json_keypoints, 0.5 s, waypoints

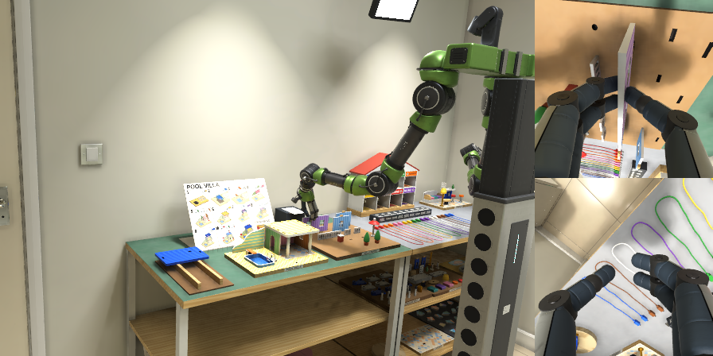R 308 -570 206, 0 -1 -100, 66 75 -1, 18, tips 0 -18 145, 12 17 147, -12 17 147. L 617 295 108, -12 -24 -96, 99 -5 -11, 0, tips 0 7 145, 12 -10 146, -12 -9 147. Base. Camera -926 1640 680, 80 -56 -19, -57 -82 5
{"right": {"points": [308.8, -569.0, 326.2, 295.9, -584.2, 206.4, 320.8, -555.6, 206.1], "thumb": [0.0, -18.1, 145.4], "index": [11.5, 16.7, 146.6], "middle": [-11.5, 17.2, 146.6]}, "left": {"points": [632.1, 324.2, 224.0, 627.2, 294.9, 107.3, 607.4, 295.9, 109.6], "thumb": [0.0, 7.4, 144.6], "index": [11.5, -9.7, 145.8], "middle": [-11.5, -9.1, 146.6]}, "base": [0.0, 0.0, 0.000]}

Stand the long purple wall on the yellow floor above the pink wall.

{"right": {"points": [319.1, -530.4, 326.3, 308.1, -546.8, 206.4, 329.1, -515.6, 206.1], "thumb": [0.0, -17.7, 145.0], "index": [11.5, 16.1, 146.1], "middle": [-11.5, 17.3, 146.2]}, "left": {"points": [646.1, 360.8, 245.7, 641.3, 332.2, 128.8, 621.5, 333.1, 131.1], "thumb": [0.0, -15.0, 131.6], "index": [11.5, 8.9, 136.8], "middle": [-11.5, 11.4, 136.4]}, "base": [0.0, -0.1, 0.000]}
